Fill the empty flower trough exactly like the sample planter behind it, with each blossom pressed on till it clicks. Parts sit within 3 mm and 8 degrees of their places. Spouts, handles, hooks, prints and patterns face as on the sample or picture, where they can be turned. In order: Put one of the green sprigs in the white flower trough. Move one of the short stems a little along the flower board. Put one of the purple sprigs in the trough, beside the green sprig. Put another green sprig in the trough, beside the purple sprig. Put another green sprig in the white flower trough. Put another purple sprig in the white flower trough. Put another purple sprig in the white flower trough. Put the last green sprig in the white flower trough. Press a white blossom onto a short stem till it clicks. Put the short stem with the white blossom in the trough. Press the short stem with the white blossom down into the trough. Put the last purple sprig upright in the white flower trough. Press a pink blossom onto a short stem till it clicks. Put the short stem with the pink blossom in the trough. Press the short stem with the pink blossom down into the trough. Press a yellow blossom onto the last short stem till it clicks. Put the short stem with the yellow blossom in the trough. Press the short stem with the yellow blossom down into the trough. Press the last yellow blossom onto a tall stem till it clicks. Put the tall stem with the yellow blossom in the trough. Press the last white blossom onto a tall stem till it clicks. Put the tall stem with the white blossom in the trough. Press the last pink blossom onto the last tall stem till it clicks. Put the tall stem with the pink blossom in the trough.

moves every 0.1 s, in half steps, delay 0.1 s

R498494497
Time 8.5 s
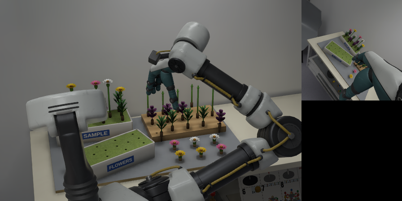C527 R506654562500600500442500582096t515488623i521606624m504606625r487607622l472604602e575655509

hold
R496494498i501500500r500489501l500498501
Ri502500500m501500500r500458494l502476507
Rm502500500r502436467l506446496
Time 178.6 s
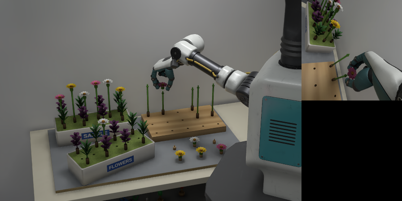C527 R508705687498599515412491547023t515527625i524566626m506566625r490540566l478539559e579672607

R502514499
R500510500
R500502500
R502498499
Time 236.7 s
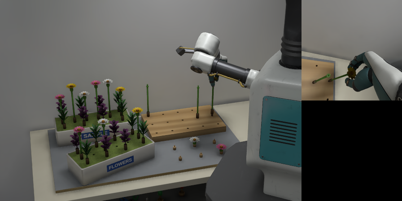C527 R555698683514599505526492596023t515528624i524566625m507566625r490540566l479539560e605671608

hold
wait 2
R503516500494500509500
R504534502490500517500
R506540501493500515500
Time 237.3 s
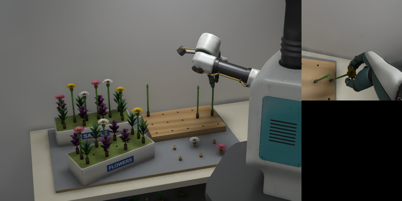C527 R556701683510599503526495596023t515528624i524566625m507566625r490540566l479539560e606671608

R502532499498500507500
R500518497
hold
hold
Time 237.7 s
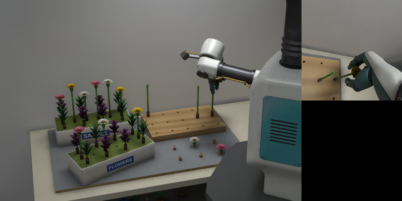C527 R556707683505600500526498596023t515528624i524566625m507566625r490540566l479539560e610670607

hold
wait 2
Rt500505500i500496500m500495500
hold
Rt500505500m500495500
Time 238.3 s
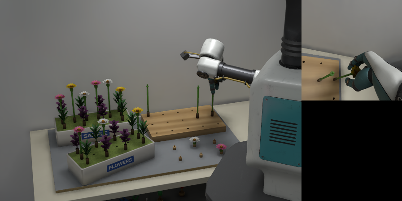C527 R556707683505600500526498596019t515530625i524565625m507564625r490540566l479539560e610670608

Rt500505500i500496500m500495500
Rt500504500i500496500m500495500
Rt500504500i500496500m500495500
Rt500505500i500496500m500495500
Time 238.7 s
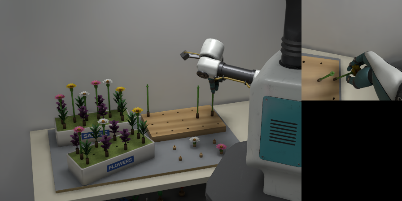C527 R556707683505600500526498596008t515536625i524560625m507557625r490540566l479539560e610670608

Rt500505500i500496500m500495500
Rt500505500i500496500m500495500
Rt500502499i499500500m500499500
Rt501506498i499498499m499499499r500500498l500500499
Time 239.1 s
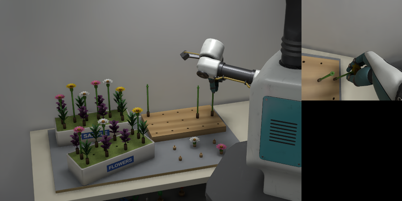C527 R556707683505600500526498596001t515539625i524557626m507552625r490540566l479539560e610670608

Rt501510496i499495498m499498498r500500497l500500497
Rt501510496i499494498m499497498l501500497
Rt501510496i499494498m500497498r500500497
Rr500500497l501501497
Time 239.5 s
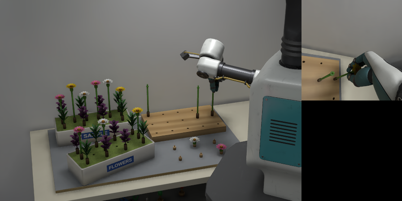C527 R556707683505600500526498596000t515541624i524556625m506551624r490540564l479539557e610670608

Rt502509497
Rr500500497
Rr500500497l500500498
R499492498
R499478498r499501497l500500498
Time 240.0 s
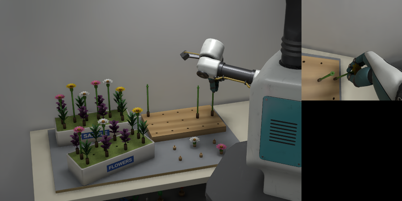C527 R556707683505600500526498596000t515541624i524556625m506550624r491540560l479540554e610670608

R499458498
R498438497500496500500
R491424491500490500500r500501499l500501499
R476426478500486500500
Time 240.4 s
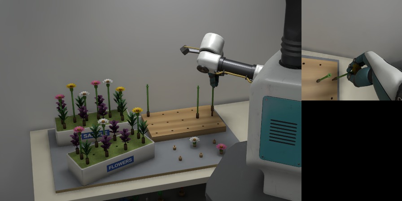C527 R556700683505600500525498597000t515541623i524556625m506550624r490541557l479540552e612665610

R456434463500482500500
R435444448500478500500r500501499l500501499
R421450439500476500500
R413456435500472500500
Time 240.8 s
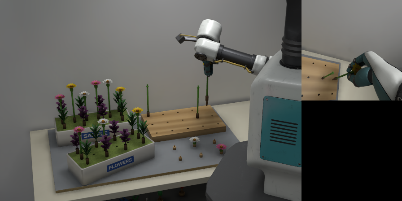C527 R548687677505600501513498599000t515541623i524556625m506550624r490542556l478541551e609663612

R410458432499470498500
R410460432499468498500
R412460433500468500500
R413462432500466500500
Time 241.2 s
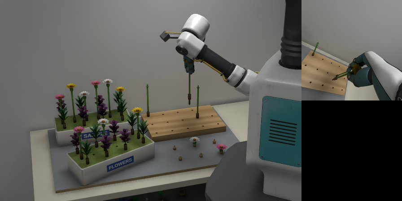C527 R530678664505600502493498600000t515541623i524556625m506550624r490542556l478542551e587676605

R413462432500464500500
R412462431500464500500
R413460432500464500500
R413460432500462500500
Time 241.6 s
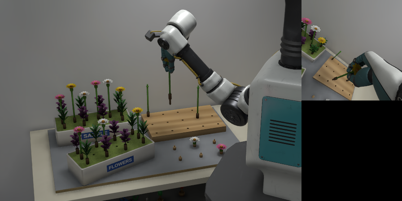C527 R512671650505600503468498595000t515541623i524556625m506550624r490542556l478542551e563680595

R413460432500462500500
R415462431500462500500
R415462431498462501500
R415462431498462501500
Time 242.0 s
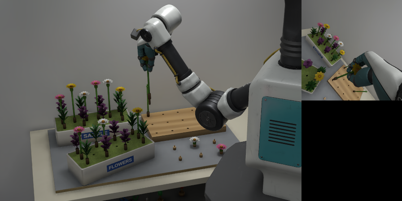C527 R493663637504600505444498583000t515541623i524556625m506550624r490542556l478542551e544677584

R416462433501464502500
R413462432501464502500
R413464432500464500500
R412472431498464501500
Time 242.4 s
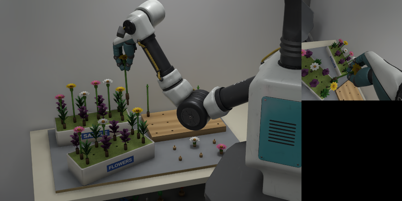C527 R475656623502600505425498566000t515541623i524556625m506550624r490542556l478542551e529669573

R412482431500466503500
R421502436501470502500
R431524444500472500500
R449554458500474500500
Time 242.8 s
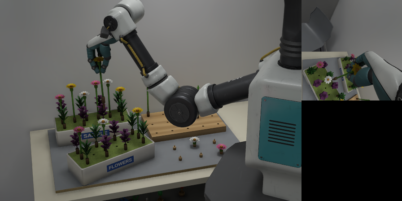C527 R457653610501600506411498546000t515541623i524556625m506550623r490542556l478542551e521662564

R466578470500474503500
R483598483500474503500
R494604492500476500500
R499596496500480500500
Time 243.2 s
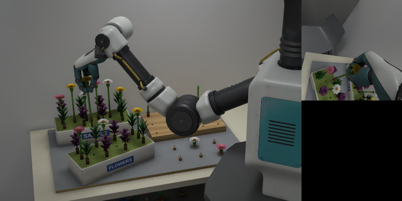C527 R449669604500600506404498528000t515541623i524556625m506550624r490542556l478542551e523668559

R500580497500484500500
R500558497501488502500
R500538497501492502500
R502518496
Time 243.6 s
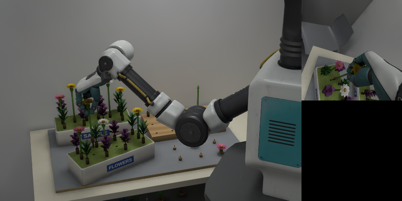C527 R449686604500600506401499516000t515541623i524556625m506550623r490542556l478542551e529676559

hold
hold
hold
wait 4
R500504500
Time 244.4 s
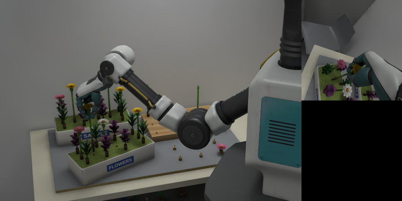C527 R449689604499600506401498514000t515541623i524556625m506550623r490542556l478542551e530677559

R498514501t502508498i499494498r500501500
R498520501
R500516500
R500508497
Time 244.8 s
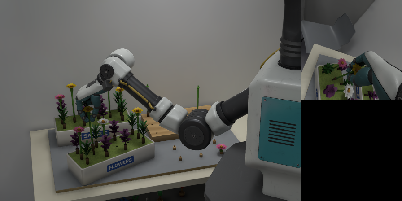C527 R448692604499600506401498514000t515541624i524555625m506550623r490543556l478542551e531678559

hold
hold
hold
R508496497t501504499i499497499m500499500
R509496496t500500499i500499500m500499500
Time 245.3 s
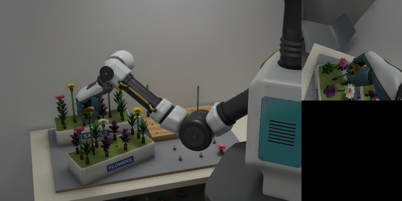C527 R448693604499600506401498514000t515541624i524556625m506550624r490543556l478542551e531679559

R506494495t500498500i500502500m500502500
R504490495t500496500i500504500m500505500
R501488494t500489500i501511500m500513500r500499502l500499501
R498488494t500478500i500521500m500519501r500500504l501497503
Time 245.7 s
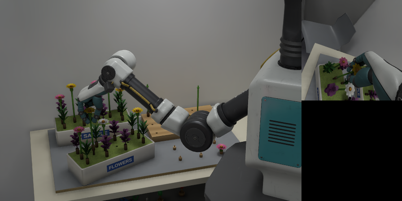C527 R449693604499600506401498515003t515538624i524559625m506553624r490543556l478542551e532679559

R499490496t500481500m500520501r500499503l501498505
Ri499509500m500514501r500498506
R500494497l500500502
Rr499500503l500501503
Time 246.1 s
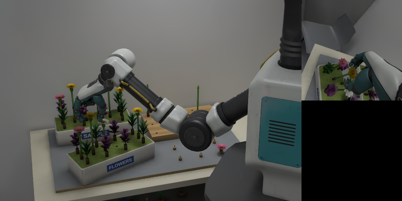C527 R449691603499600506401498514043t515518624i524577625m506575625r490541562l479539555e531679559

Rr500500502
Rr500500502l500500503
hold
Rr500500502
R502496496
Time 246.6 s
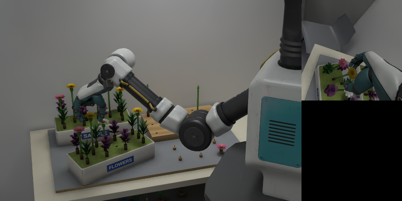C527 R449691603499600506401498514044t515517624i524576625m506576625r490541565l478539559e531678559

R502486496t500499500i500501500m500501500
R502468496
R502448499500502500500
R505438496500504500500
R519446496500506500500
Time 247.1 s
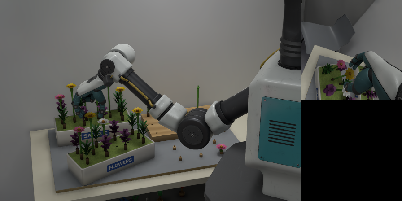C527 R449686603499600506401498515045t515516624i524577625m506577625r490541566l478539559e530677559

R540466498501508502500
R566494499503510500500
R587516501503514500500
R599528500502516499500
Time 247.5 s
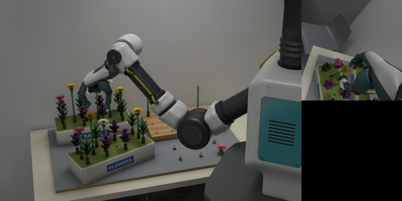C527 R457680603499600507402497520046t515516624i524577625m506577625r490541566l478539559e531678559

R606536499502518499500
R607540504503520500500
R608544508503522500500
R606546516503522500500
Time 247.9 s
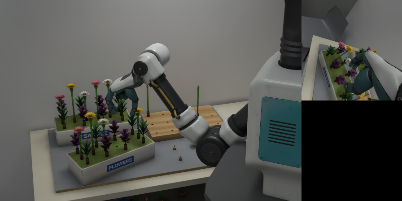C527 R478687604499600508406496533046t515516624i524577625m506577625r490541566l478539559e546691556

R602546524504522499500
R599544534504522499500
R595544542503524500500
R591544550503524500500
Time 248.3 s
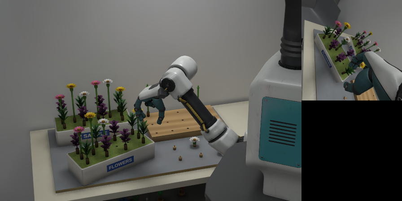C527 R499697609500599511412495547046t515516624i524577625m506577625r490541566l478539559e568701559

R587544558503522500500
R583544563503522500500
R581544567503522500500
R576548566503520500500
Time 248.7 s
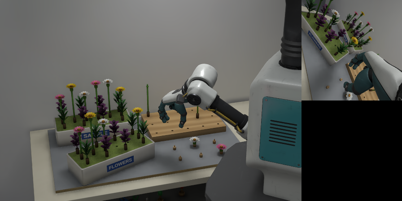C527 R517706621501599513421493561046t515516624i524577625m506577625r490541566l478539559e600699574

R570550565503518500500
R559556554503516500500
R543560538503512500500
R521556519503508500500
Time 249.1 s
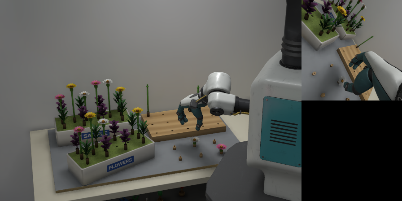C527 R532718635503599514429492570046t515516624i524577625m506577625r490541566l478539559e625682588

R508544507502506499500
R500530500500504500500
hold
hold
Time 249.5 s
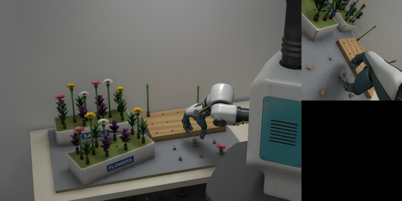C527 R535727637503599514433492573046t515516624i524577625m506577625r490541566l478539559e626686584

hold
hold
hold
R496498498
R494498499
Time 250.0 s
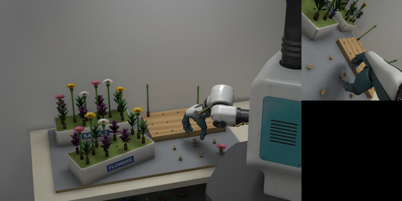C527 R535728637503599514433492574046t515516624i524577625m506577625r490541566l478539559e626686583

hold
hold
hold
R499518496t500511500i500489500m500489500
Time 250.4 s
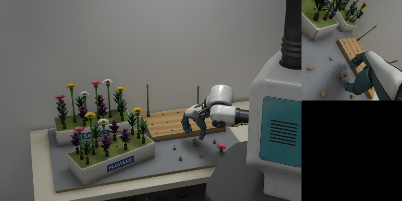C527 R535728638503599514433492574046t515516624i524577625m506577625r490541566l478539559e625687583

R499538496t500502500i500500501m500500501r500500499
R499544496t500503500i500497500m500497500r500499500
R498534497t500503500i500495500m500495500
R499520498t500504501i500494500m500494500
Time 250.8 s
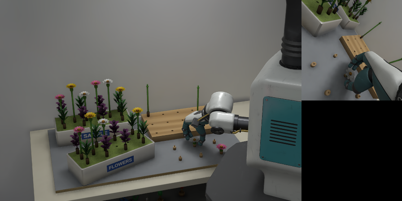C527 R535735637503599514433492574038t515521624i524573626m506573625r490540566l478539559e623690578

Rt500504500i500495500m500495500
Rt500504500i500497500m500498500
Rt500501500r500501499
Rt500502500i500499500r500501500
R499494498i500499500m500499500r500500499
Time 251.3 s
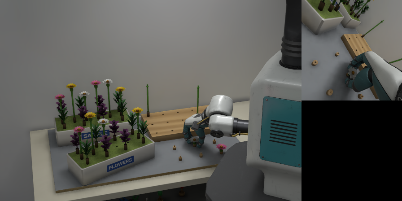C527 R535737637503599514433492574025t515526624i524566626m506566625r490540566l478539559e622692577

R499488498i499500500r500500501
R499480498i499500500
R499472498i500501500
R492460506
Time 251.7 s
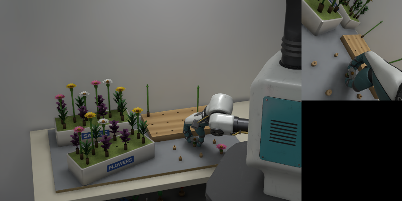C527 R535735637503599514433491574024t515527624i523566626m506566625r490540566l478539559e623691578

R479448518
R460440537
R444434556
R435434567502498499500
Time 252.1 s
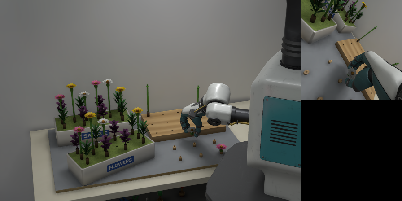C527 R531726641503599514433491574024t515527624i524566626m506566625r490540567l478539559e620688584

R430434571
R432436570500498500500
R432434570500498500500
R430434571
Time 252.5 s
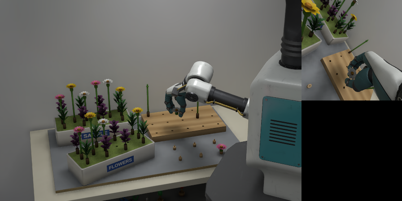C527 R518713656503599514432492573024t515527624i524566626m506566625r490540567l478539559e600688592

R430434571501498502500
R432434570501496502500
R435438567
R444448559
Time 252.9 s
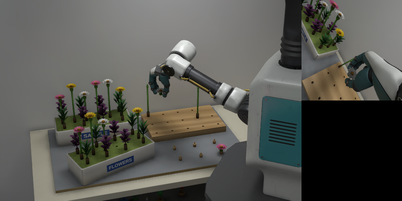C527 R504701671503599514430492571024t515527624i524566626m506566625r490540567l478539559e576682598

R455462547
R469480532503500500500
R483502517
R495512506
